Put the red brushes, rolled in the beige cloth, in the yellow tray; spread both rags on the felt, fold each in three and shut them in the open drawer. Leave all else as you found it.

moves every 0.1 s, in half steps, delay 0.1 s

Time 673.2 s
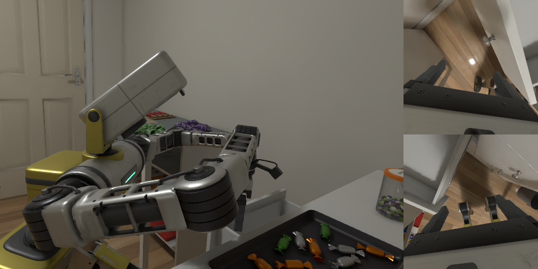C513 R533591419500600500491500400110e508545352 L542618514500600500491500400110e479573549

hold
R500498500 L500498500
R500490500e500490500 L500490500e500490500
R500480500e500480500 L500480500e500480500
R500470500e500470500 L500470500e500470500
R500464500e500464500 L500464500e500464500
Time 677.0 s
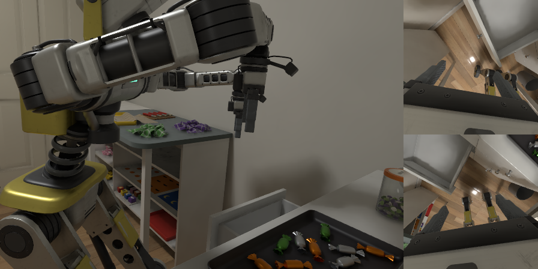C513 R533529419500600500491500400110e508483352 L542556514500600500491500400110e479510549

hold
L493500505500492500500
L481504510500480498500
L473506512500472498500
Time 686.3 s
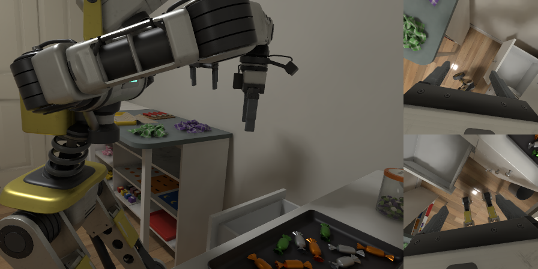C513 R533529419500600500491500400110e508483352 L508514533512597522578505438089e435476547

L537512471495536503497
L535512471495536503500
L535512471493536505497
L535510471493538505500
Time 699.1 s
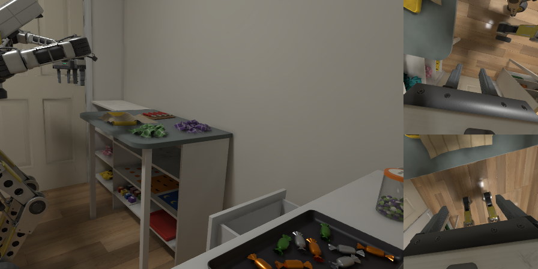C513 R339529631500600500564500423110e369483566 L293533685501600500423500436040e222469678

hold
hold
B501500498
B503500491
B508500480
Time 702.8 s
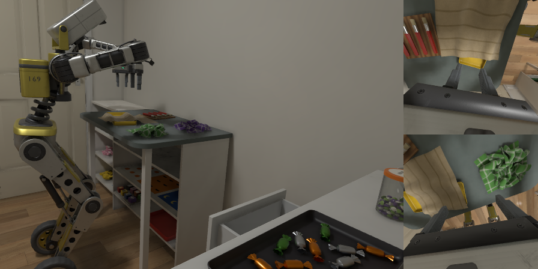C513 R414529639500600500551500414110e432483566 L377533699501600500414500448040e307469702

B519501552
B515501542
L500500498 B511500531
R500500498 B507500519
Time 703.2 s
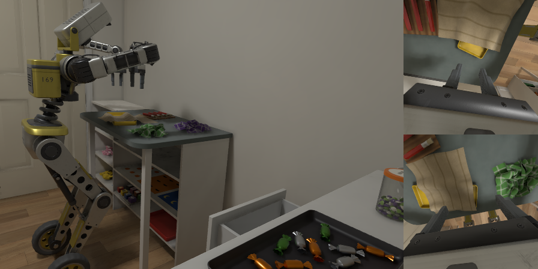C513 R412529655500600500563500423110e441483588 L366533709501600500423500436040e295469702

L502500498
L502500498
hold
R500500498
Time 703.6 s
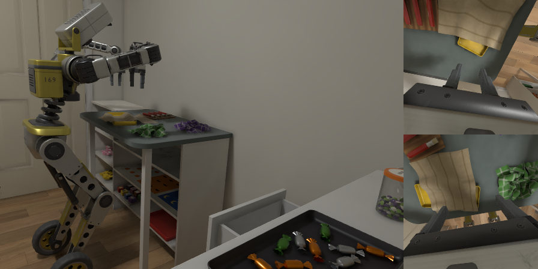C513 R411529657500600500565500424110e442483593 L365533710501600500424500435040e294469702

hold
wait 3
R496500501501502504500
R487500503502502509500
R477502503505504515500e505504495
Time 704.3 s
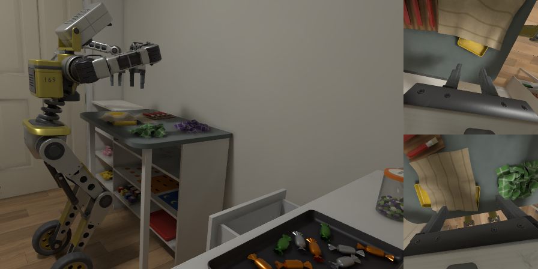C513 R411529657499600500565501424110e442483592 L365533710501600500424500435040e294468702

R468500505505508522500e506504491
R460496505506510528500e508506490
R453492510509514535500e511510486
R444486510509516543500e511510486
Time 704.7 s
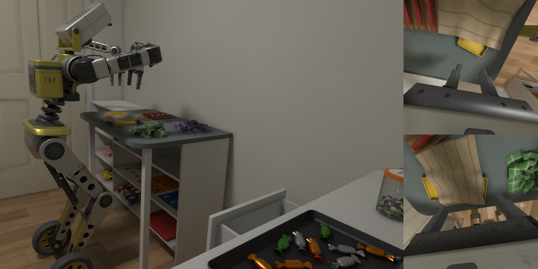C513 R405529658484599504560513421110e444485591 L365533710501600500424500435040e294468702

R440476511508520549500e515516481
R437464515507524553500e515516481
R437452517506528559500e515516477
R440438520504532566500e516516475
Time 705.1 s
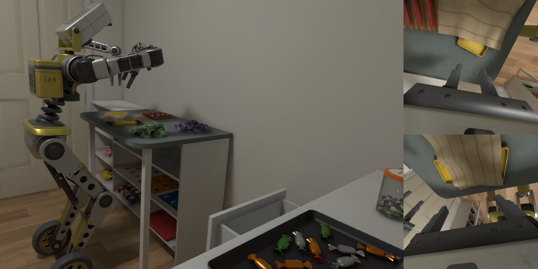C513 R392524661453587515539535415110e446487587 L365533710501600500424500435040e294468702

R450424524501536572500e519522469
R463410527498540575500e516522473
R479400530493544578500e518524467
R502392535490546584500e518528463
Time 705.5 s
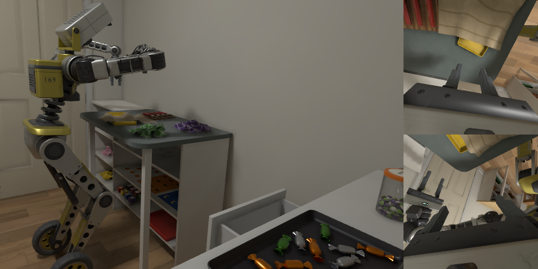C513 R381508666422554532494544411110e450491582 L365533710501600500424500435040e294468702

R529388537485548589500e516526463
R555394539479550594500e515526460
R581406540475552595500e513524462
R606424540468552597500e513530458
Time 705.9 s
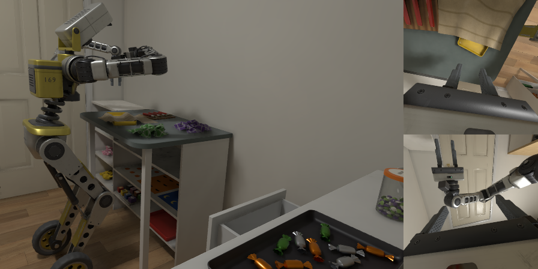C513 R386485673419507558442512419110e453496574 L365533710501600500424500435040e294469702

R628448534464552599500e512530456
R643478528462552598500e509528457
R649508519460550598500e508526457
R646536508459550593500e505524460
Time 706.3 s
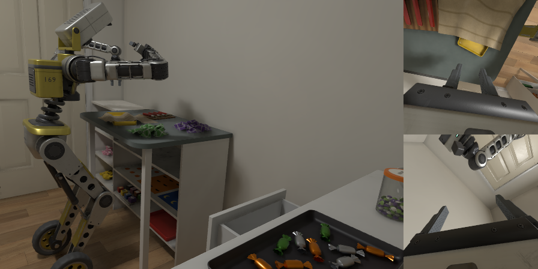C513 R412474681455479587432446451110e456501565 L365533710501600500424500435040e294468702

R634564495456550587500
R615580480456548578500
R597594468454544570500e501516467
R579604456453542563500e501516469
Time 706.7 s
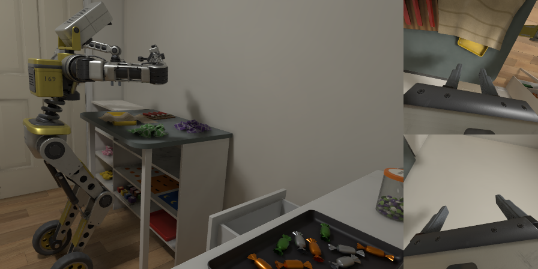C513 R440485680500494600473404494110e456505557 L365533710501600500424500435040e294468702

R560612443451540557500e500510471
R542614431450538552500e498508471
R524610421448534548500e498506471
R509606412449530546500e497508477
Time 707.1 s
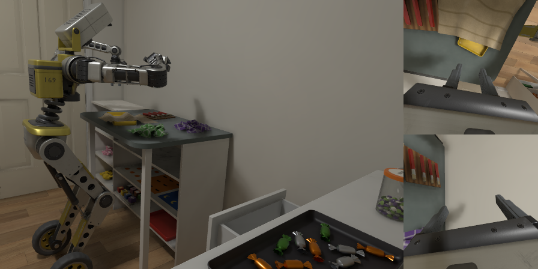C513 R454509668523535591520407531110e456508550 L365533710501600500424500435040e294469702

R496600405448528542500e496510479
R487588401449524536500e496510481
R479574399450520532500e496504481
R473566398450518530500e496502479
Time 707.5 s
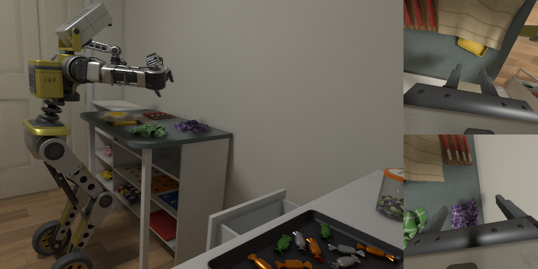C513 R454529648523572566553434553110e455510544 L365533710501600500424500435040e294469702

R471552401453516527500e496500481
R470542405456512521500e496504483 Le500500500
R470532412461510518500e497506487
R475524419464508517500e497506487
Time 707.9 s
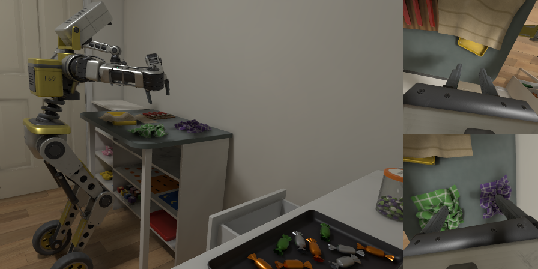C513 R448541627512593536570467563110e454511540 L365533710501600500424500435040e294468702

R477514427466506513500e498500491
R479510436471504510500e497500493
R483508447476502509500
R489502459482502506500
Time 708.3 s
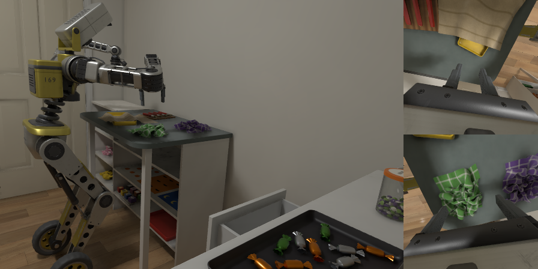C513 R443545612505599514575487564110e454512537 L365533710501600500424500435040e294469702

R490502469487502505500
R494500480491502502500
R498500491496500501500
R499500496
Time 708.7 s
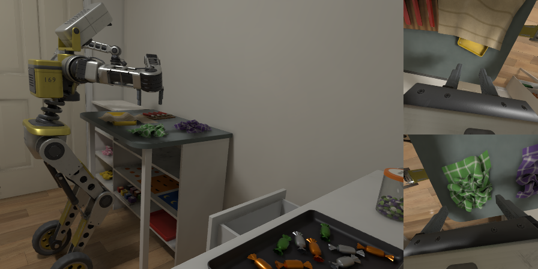C513 R440546604500600501577499564110e453511535 L365533710501600500424500435040e294468702

hold
hold
hold
R501532504498500500497
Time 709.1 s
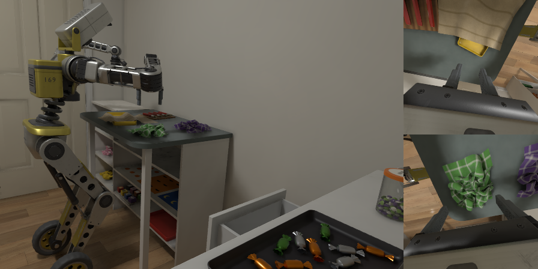C513 R440546603500600500577500564110e453511535 L365533710501600500424500435040e294468702

R501564506498500500493
R501580506
R501578504500500500497
R501578504
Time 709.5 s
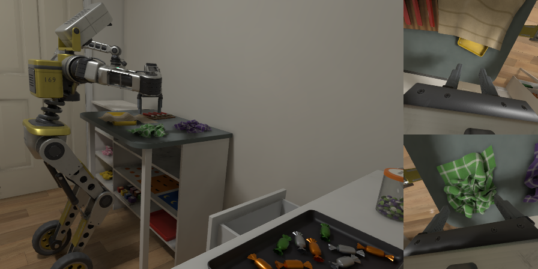C513 R440559604500600499577500564100e453515535 L365533710501600500424500435040e294468702

R501574504
R499558504
R500542502
R500532500
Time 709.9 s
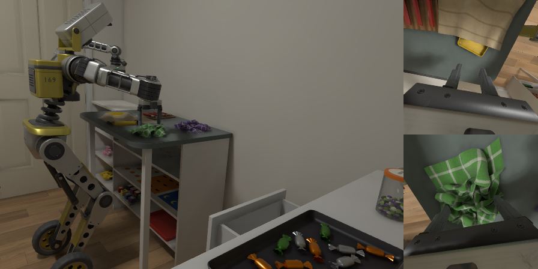C513 R441573605500600499577501564100e452521534 L365533710501600500424500435040e294468702

R500530500
R500532500
R500530500
R500518500
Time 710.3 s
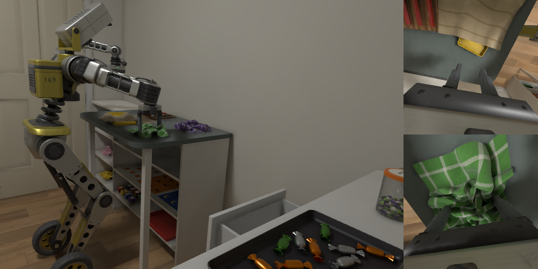C513 R441580605500600499577500564100e451524534 L365533710501600500424500435040e294468702

hold
R500506500500500500490
R500506498500500500490
R502506498502500498490
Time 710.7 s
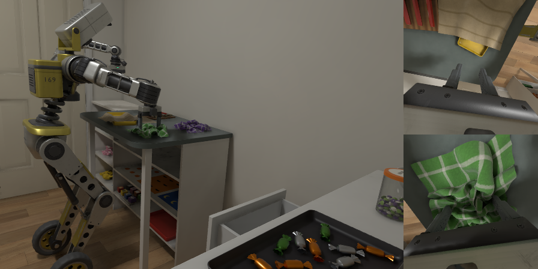C513 R440580605499600499577501564090e451524534 L365533710501600500424500435040e294468702

R500504498502500498490
R500500500500500500490
hold
hold
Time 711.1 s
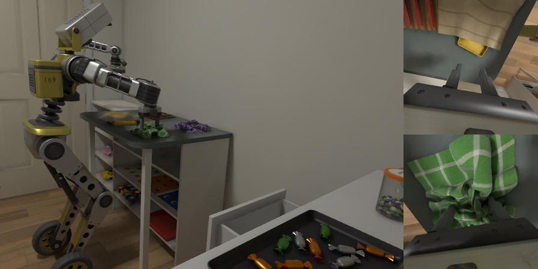C513 R441581605500600499577501564075e451524534 L365533710501600500424500435040e294468702

hold
R500500500500500500490
R500500500500500500490
R500500500500500500490
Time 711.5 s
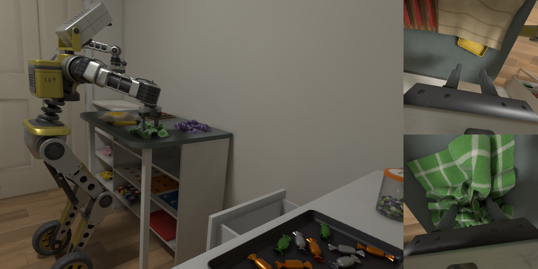C513 R441581605500600499577501564065e451524534 L365533710501600500424500435040e294468702

R500500500500500500490
R500500500500500500493
hold
hold
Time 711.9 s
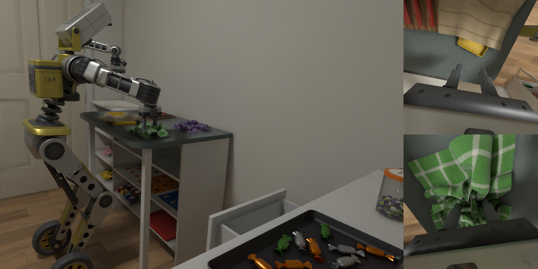C513 R441581605500600499577501564048e451524534 L365533710501600500424500435040e294468702

hold
R500502500500500500490
R500502500500500500490
R500500500500500500490
R500500500500500500490
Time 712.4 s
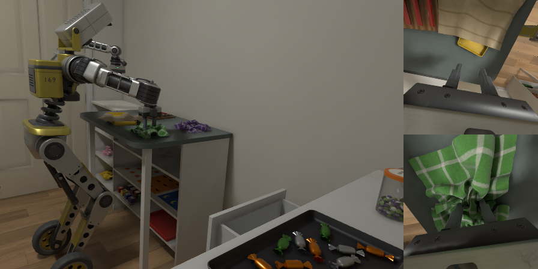C513 R441581605500600499577501564038e451524534 L365533710501600500424500435040e294468702

R500500500500500500495
hold
hold
hold
R500502500500500500490
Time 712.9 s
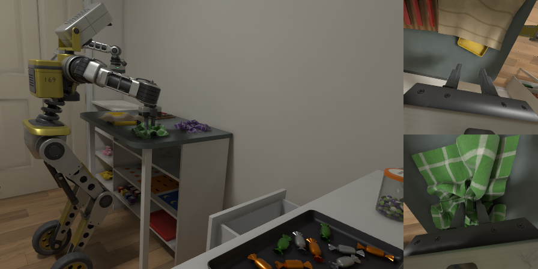C513 R441581605500600499577501564024e451524534 L365533710501600500424500435040e294468702

R500502500500500500490
R498502500500500500492
R498502500500500500492
hold
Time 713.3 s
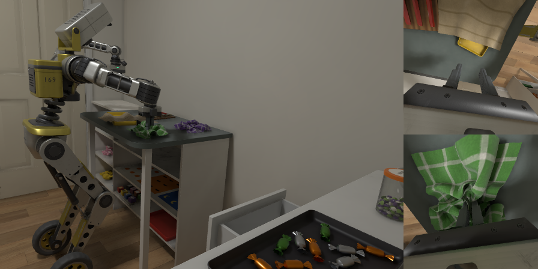C513 R441581605500600500577500564007e451524534 L365533710501600500424500435040e294468702

hold
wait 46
R502480511502500498500
R504458521
R505444526503500497500
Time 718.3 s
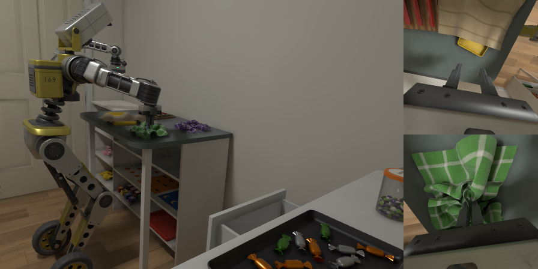C513 R441578607501600501577499564007e451524534 L365533710501600500424500435040e294468702

R505444524503500497500
R505446524503500497495
R506448528503500497500
R509450545506500493500
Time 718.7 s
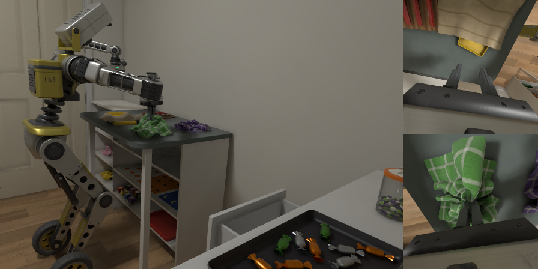C513 R442566612503600502577496564004e453521539 L365533710501600500424500435040e294468702

R512454564508500490500
R515458573510500490500
R516458575510500490500e507482563
R517456573509500488500e505478562
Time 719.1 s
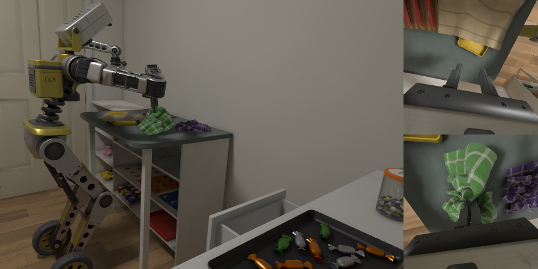C513 R444556625509599508576487564004e455519550 L365533710501600500424500435040e294468702

R514460569509500488500e502480558
R509476543e500486535
Re500498510
hold
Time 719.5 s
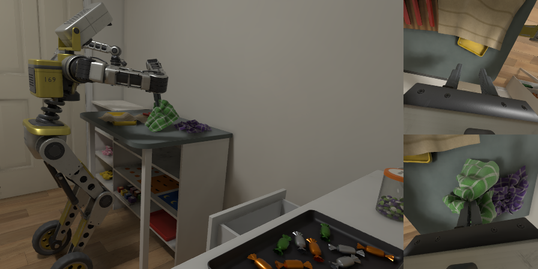C513 R447550637516598513575480563004e456515562 L365533710501600500424500435040e294468702

hold
R500500500
hold
hold
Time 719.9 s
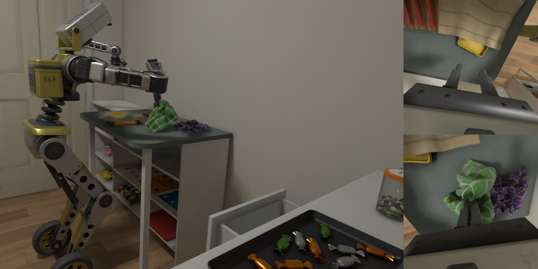C513 R447550636516598513575480563004e456515562 L365533710501600500424500435040e294468702

hold
hold
hold
hold
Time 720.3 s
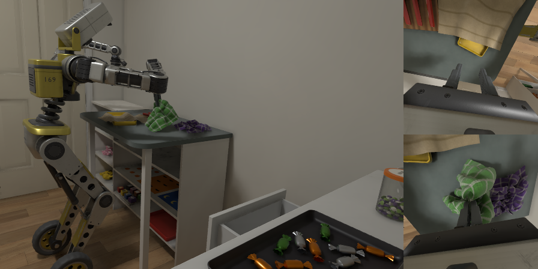C513 R447550636515598513575480563004e456515562 L365533710501600500424500435040e294468702

hold
hold
hold
hold
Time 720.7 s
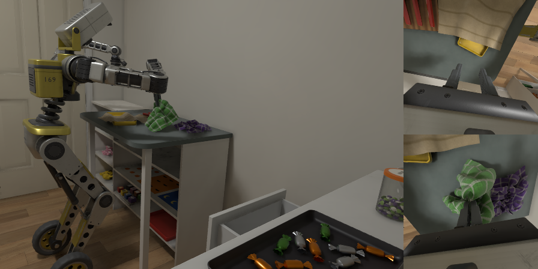C513 R447550636516598513575480563004e456515562 L365533710501600500424500435040e294468702

hold
hold
hold
R501484531505500495500
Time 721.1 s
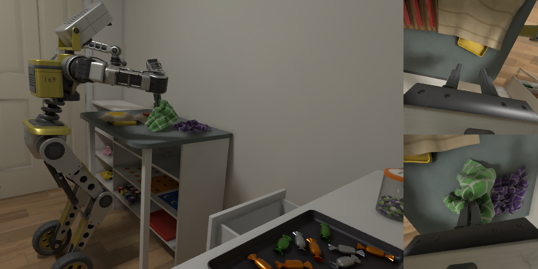C513 R447550636516598513575480563004e456515562 L365533710501600500424500435040e294468702

R505470561508500492500
R504464575508500490500
R504464573508500490500
R505464571508500490500
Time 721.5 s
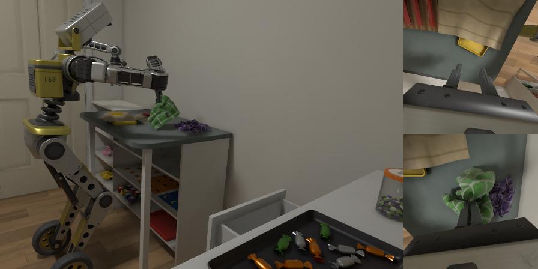C513 R447545647520597517574474562004e455513571 L365533710501600500424500435040e294468702

R504464573508500490500
R504464573508500490500
R508466574508500490500
R522480575508500490500
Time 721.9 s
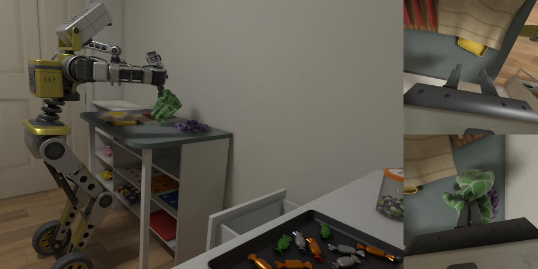C513 R449536664527593523572464560004e451508584 L365533710501600500424500435040e294468702

R539498576510500490500
R547506576510500490500
R549508576508500490500
R548508578509500488500e466488554
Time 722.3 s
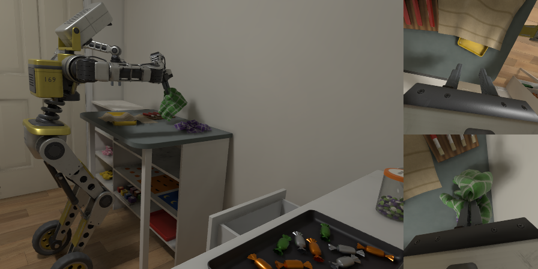C513 R455535678533590527570457558004e446506594 L365533710501600500424500435040e294468702

R545512573508500490500
R534532550
R523556526
R517568514
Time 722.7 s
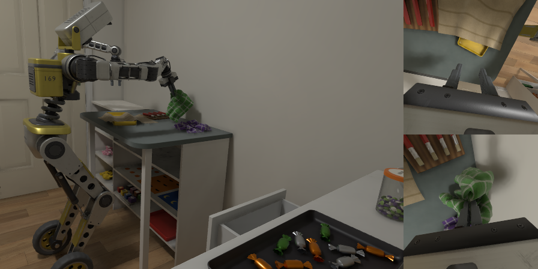C513 R464540693538587531567451556004e438505605 L365533710501600500424500435040e294468702

R516566512500500502500
R515566514
R515566514500500502500
R512564509
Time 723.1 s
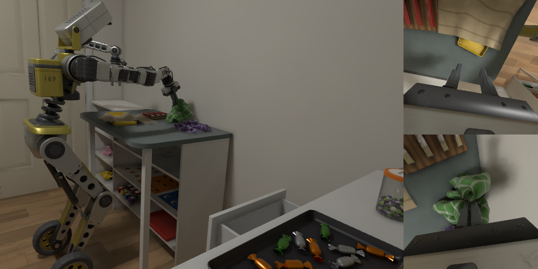C513 R467553696537588531567452556004e435511608 L365533710501600500424500435040e294468702

R508560508500500500500
R507558508
R507556506500500500500
R507558506
